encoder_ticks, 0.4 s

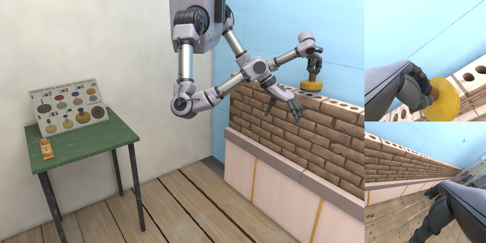R joints 4 31 126 -156 87 -162, 445 -251 1159, 4 -1 -100, 100 -2 4, 96, tips 15 -12 123, 26 105 124, 5 106 125, -16 106 122, -40 102 103. L joints 29 -3 92 -34 -99 48, 560 340 1180, 0 -1 -100, -51 -86 1, 30, tips 15 -26 124, 23 -71 125, 5 -71 125, -12 -63 121, -32 -65 109. Torso joints 679. Base. Camera 476 -1270 1607, -38 82 -44, 91 40 -4
2093,2405,3483,273,3040,208,96,15,-12,123,26,105,124,5,106,125,-16,106,122,-40,102,103,2374,2018,3099,1661,925,2597,30,15,-26,124,23,-71,125,5,-71,125,-12,-63,121,-32,-65,109,679,0,0,2048

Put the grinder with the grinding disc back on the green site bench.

2094,2403,3482,272,3039,207,96,15,-12,123,26,105,124,5,106,125,-16,106,122,-40,102,103,2379,2018,3100,1660,921,2593,15,20,-62,108,21,-46,117,5,-56,120,-12,-59,120,-32,-65,109,680,-30,-17,2124
